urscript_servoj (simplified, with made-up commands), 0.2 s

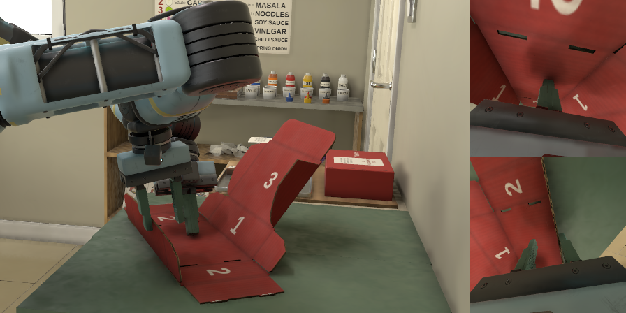R joints 133 11 -106 114 86 -74 11, 410 8 862, 17 1 -99, -98 -4 -17, 44. L joints 117 42 -103 109 99 -46 -31, 481 78 818, 2 -55 -84, 100 0 2, 0. Torso joints 360. Base. Camera 161 -1016 1192, 33 92 -20, 94 -33 4
right: servoj([2.3275, 0.1939, -1.8572, 1.9890, 1.5086, -1.2906, 0.1850])
right: rq_move(154)
left: servoj([2.0445, 0.7399, -1.8030, 1.8949, 1.7216, -0.7979, -0.5395])
left: rq_move(255)
set_torso([0.360])
set_base([0.000, 0.000, 0.0000])

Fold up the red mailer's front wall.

right: servoj([2.2896, 0.3188, -1.8424, 2.0685, 1.4974, -1.2149, 0.1469])
left: servoj([2.0268, 0.7188, -1.8235, 1.8805, 1.7084, -0.8002, -0.5299])
left: rq_move(254)
